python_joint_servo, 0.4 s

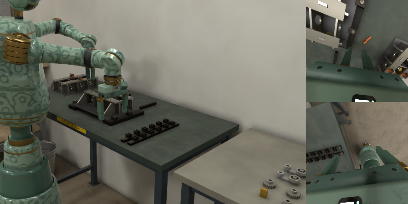R joints 82 -20 79 108 -38 -124 17, 392 -446 188, 0 0 -100, -86 -50 0, 110. L joints 104 62 -112 121 -120 90 -111, 388 279 148, 1 -1 -100, -60 80 -1, 30. Torso joints 408. Base. Camera 173 -1655 650, 29 90 -32, 96 -29 3
right.servo_j([1.433, -0.341, 1.378, 1.881, -0.655, -2.172, 0.295])
right.gripper.move(0.110)
left.servo_j([1.807, 1.083, -1.948, 2.116, -2.098, 1.574, -1.939])
left.gripper.move(0.030)
torso.move(0.408)
base.move(0.000, 0.000, 0.000)

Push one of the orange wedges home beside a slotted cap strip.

right.servo_j([1.433, -0.342, 1.378, 1.882, -0.655, -2.171, 0.296])
left.servo_j([1.827, 1.171, -2.042, 2.142, -2.127, 1.513, -2.513])
left.gripper.move(0.025)
base.move(0.000, 0.000, 0.001)
